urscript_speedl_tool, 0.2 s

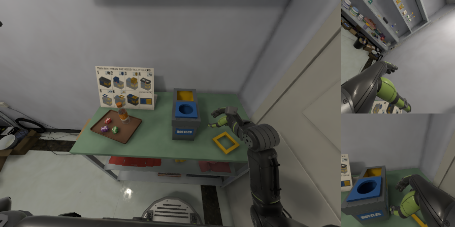R 192 411 343, -49 77 40, 51 -11 85, 46, tips 15 16 124, 24 77 125, 6 78 125, -10 41 66, -22 39 59. L -478 71 340, -12 3 99, 97 -23 12, 96, tips 15 12 123, 21 -106 124, 4 -106 125, -13 -107 122, -28 -104 102. Base. Head 3 47. Camera 643, 0 73 68, 100 0 0

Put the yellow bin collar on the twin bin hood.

speedl(in_tool([-0.197, 0.010, 0.030, -0.27, -0.31, 0.59]), a=5) # right
rq_move(133) # right
set_thumb([0.000, 0.000, 0.000]) # right
set_index([0.000, 0.000, 0.000]) # right
set_middle([0.000, 0.000, 0.000]) # right
set_ring([0.000, 0.000, 0.000]) # right
set_little([0.000, 0.000, 0.000]) # right
speedl(in_tool([0.000, 0.000, 0.000, 0.00, 0.00, 0.00]), a=5) # left
rq_move(0) # left
set_thumb([0.000, 0.000, 0.000]) # left
set_index([0.000, 0.000, 0.000]) # left
set_middle([0.000, 0.000, 0.000]) # left
set_ring([0.000, 0.000, 0.000]) # left
set_little([0.000, 0.000, 0.000]) # left
set_base([0.000, 0.000, 0.00])
set_head([0.00, 0.00])
